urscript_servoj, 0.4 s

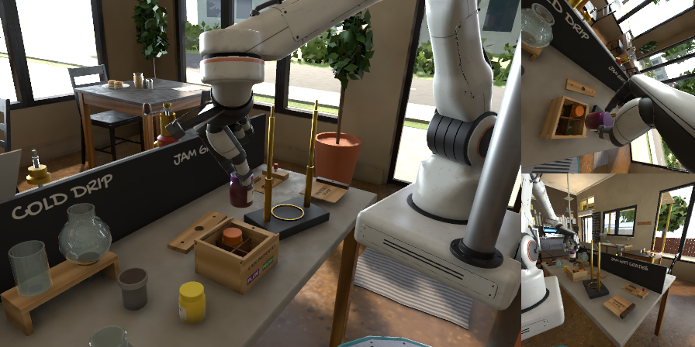R joints -75 21 95 -74 105 56, 326 417 1028, -5 -42 -91, 98 -20 3, 21, tips 21 37 176, 21 94 178, 10 64 89, -15 61 80, -31 60 72. Torso joints 514. Base. Camera -212 884 1322, 66 -65 -38, -69 -72 4
servoj([-1.3034, 0.3749, 1.6620, -1.2847, 1.8355, 0.9747])
rq_move(217)
set_thumb([0.021, 0.037, 0.176])
set_index([0.021, 0.094, 0.178])
set_middle([0.010, 0.064, 0.089])
set_ring([-0.015, 0.061, 0.080])
set_little([-0.031, 0.060, 0.072])
set_torso([0.514])
set_base([0.000, 0.000, 0.0000])

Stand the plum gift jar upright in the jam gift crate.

servoj([-1.2316, 0.5283, 1.4710, -1.2864, 2.1591, 1.0242])
rq_move(245)
set_thumb([0.022, 0.059, 0.170])
set_index([0.025, 0.073, 0.172])
set_ring([-0.015, 0.061, 0.079])
set_base([0.000, 0.000, 0.0001])
